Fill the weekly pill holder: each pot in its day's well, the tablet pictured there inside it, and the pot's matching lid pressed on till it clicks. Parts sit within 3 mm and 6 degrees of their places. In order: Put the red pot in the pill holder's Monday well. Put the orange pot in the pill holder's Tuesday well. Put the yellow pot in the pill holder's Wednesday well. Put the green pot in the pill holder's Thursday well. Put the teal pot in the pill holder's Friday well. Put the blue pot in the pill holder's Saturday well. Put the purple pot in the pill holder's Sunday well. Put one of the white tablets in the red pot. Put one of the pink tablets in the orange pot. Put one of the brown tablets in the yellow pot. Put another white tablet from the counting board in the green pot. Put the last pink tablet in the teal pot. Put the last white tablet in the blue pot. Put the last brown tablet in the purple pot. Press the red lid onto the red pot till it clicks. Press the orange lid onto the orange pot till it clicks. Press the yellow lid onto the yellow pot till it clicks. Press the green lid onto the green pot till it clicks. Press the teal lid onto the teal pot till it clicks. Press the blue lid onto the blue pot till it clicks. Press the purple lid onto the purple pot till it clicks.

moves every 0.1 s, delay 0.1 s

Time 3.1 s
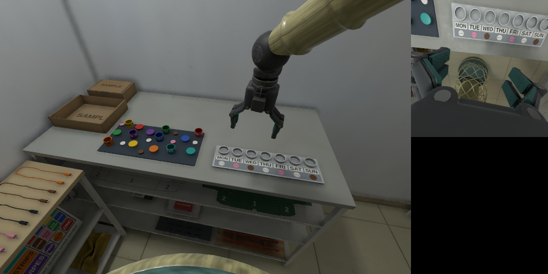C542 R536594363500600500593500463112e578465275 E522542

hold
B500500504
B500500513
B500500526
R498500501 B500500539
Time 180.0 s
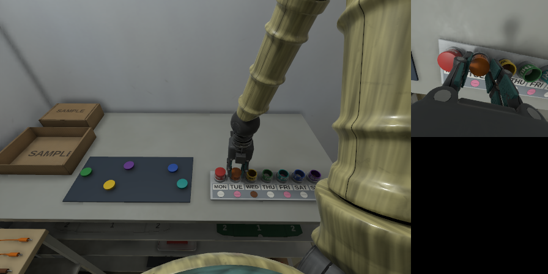C542 R528644362500600501599500490038e547471333 E476542

R500506500
R500501500e506501501
R500500500e506500501
R500500500500500500510e501500501
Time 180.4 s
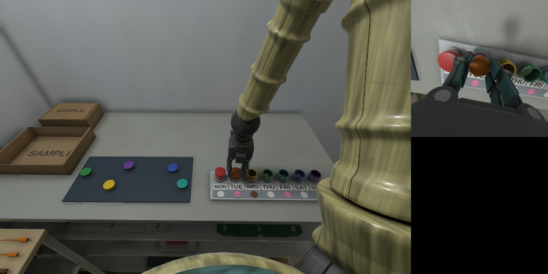C542 R528644361500600500599500490038e549471332 E476542

R499500500500500500508e499500501
hold
hold
R500498499
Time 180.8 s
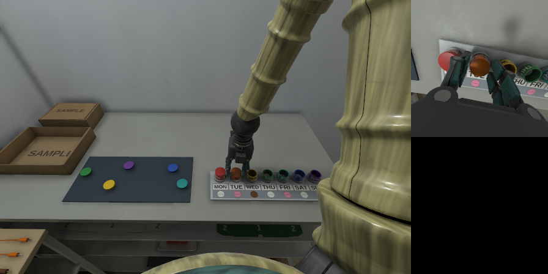C542 R528644361500600500599500490046e549471332 E476542

R498492499
R494486499
R481486498
R466491497
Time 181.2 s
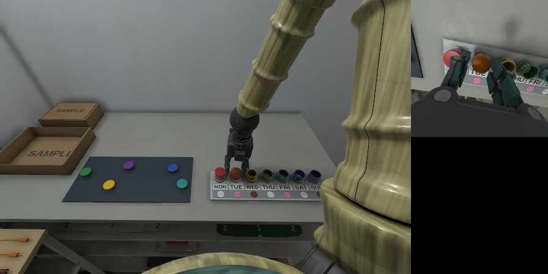C542 R526640361500600500599500490047e550469329 E476542

R455496497
R449499497
R449500496
R449500496500500501508
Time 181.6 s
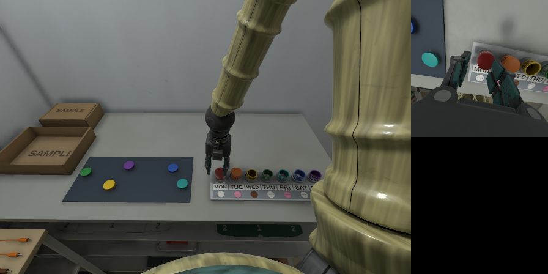C542 R506638359500600500600500490046e537468327 E476542

R448500496e470505500
R448500496e471505499
R448499496e470506498
R448500496e470506497
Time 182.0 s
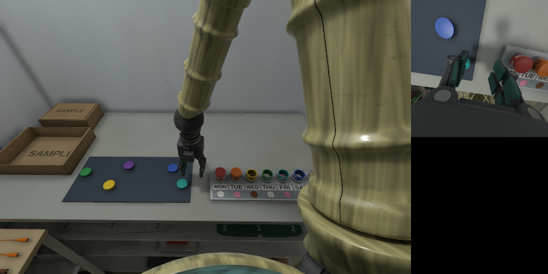C542 R484638357500600500599500490054e522470326 E476542

R448500496e471507497
R449500496e472508497
R449500496e472508497
R449499496e472509496
